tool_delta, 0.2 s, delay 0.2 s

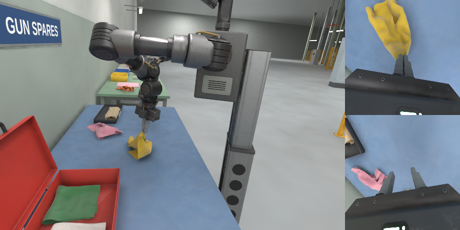R -153 410 1310, -18 98 -1, 98 18 6, 44. L -103 397 933, -12 99 8, 84 14 -53, 2. Base. Camera 1351, 2 32 95, 100 -7 0

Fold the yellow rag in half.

R434498503499499500500 L460550542500500500498 B500500500
